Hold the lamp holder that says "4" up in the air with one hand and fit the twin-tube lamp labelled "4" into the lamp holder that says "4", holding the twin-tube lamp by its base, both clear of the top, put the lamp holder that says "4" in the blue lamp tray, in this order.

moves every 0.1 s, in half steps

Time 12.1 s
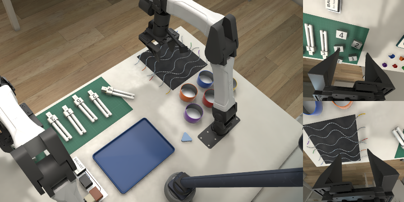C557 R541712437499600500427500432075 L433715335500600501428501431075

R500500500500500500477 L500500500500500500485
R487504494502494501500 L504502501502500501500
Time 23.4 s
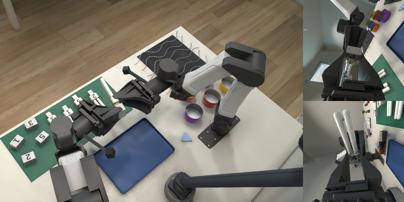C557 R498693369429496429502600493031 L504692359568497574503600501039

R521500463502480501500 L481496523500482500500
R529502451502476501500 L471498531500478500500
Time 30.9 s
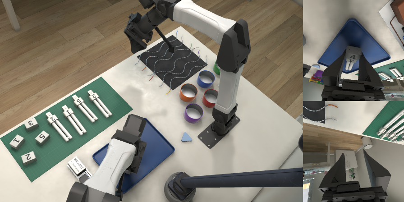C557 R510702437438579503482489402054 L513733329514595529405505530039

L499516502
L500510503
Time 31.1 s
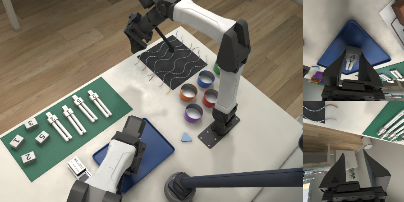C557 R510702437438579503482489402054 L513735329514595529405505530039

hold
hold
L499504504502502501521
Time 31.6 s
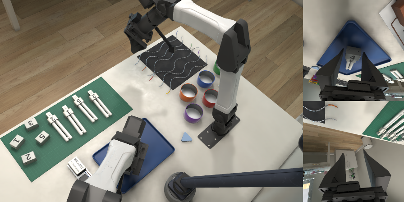C557 R510702437438579503482489402054 L513735329514595528405505531060

L500494503
L499480502
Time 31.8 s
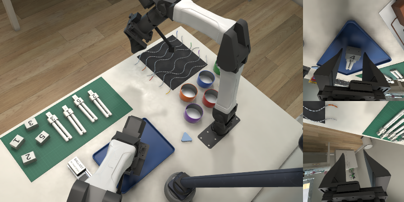C557 R510702437438579503482489402054 L513735329514595528405505531060

L498460499
L497436495500500500500
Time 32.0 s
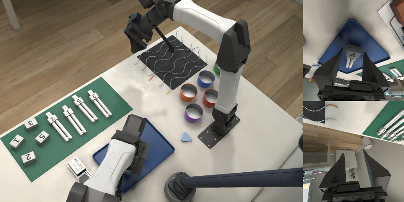C557 R510702437438579503482489402054 L513732329514595529405505531060

L495418490
L495412488
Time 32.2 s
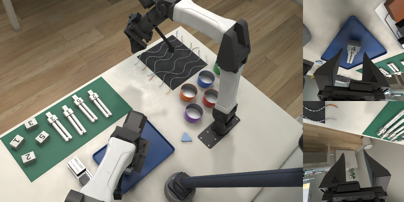C557 R510702437438579503482489402054 L512724329514595529405505531060

L495418488
L496436489
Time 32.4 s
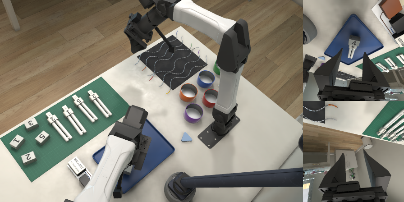C557 R510702437438579503482489402054 L512716328514595529405505531060

L498454490
L498474493
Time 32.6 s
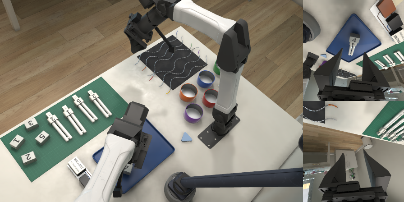C557 R510702437438579503482489402054 L512712327514595529405505531060

hold
hold
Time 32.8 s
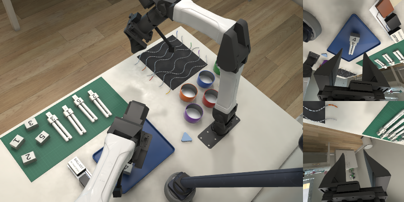C557 R510702437438579503482489402054 L512711327514595529405505531060

hold
hold
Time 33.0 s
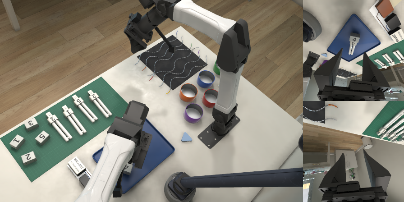C557 R510702437438579503482489402054 L512711327514595529405505531060

hold
hold
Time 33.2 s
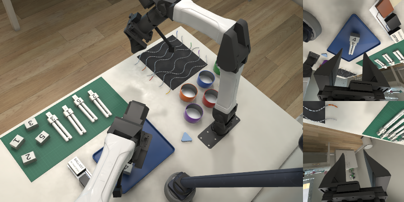C557 R510702437438579503482489402054 L512711327514595529405505531060

hold
hold
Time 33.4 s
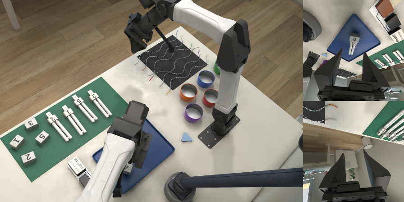C557 R510702437438579503482489402054 L512711327514595529405505531060

hold
hold
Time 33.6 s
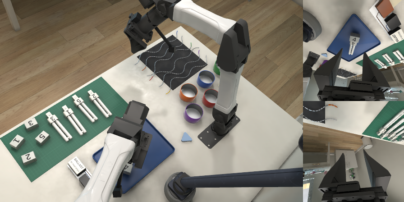C557 R510702437438579503482489402054 L512711327514595529405505531060

done
